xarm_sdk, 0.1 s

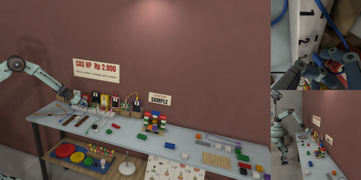R 515 -528 47, 55 -39 -74, 61 -42 67, 30, tips 0 28 100, 15 10 142, -21 11 146. Base. Camera -866 -1158 829, 91 13 -39, 15 -99 4
arm.set_servo_cartesian([514.9, -527.6, 47.1, 137.7, 0.3, 55.2])
arm.set_gripper_position(180)
arm.move_thumb(0.0, 27.8, 100.0)
arm.move_index(15.0, 9.6, 142.4)
arm.move_middle(-20.8, 11.3, 146.3)
base.move(0.0, 0.0, 0.0)

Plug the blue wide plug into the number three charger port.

arm.set_servo_cartesian([514.6, -528.4, 48.1, 137.7, 0.3, 56.2])
arm.set_gripper_position(208)
arm.move_thumb(0.0, 28.8, 102.0)
arm.move_index(23.0, 11.6, 146.4)
arm.move_middle(-21.0, 11.5, 146.4)
base.move(-0.1, -0.1, 0.0)
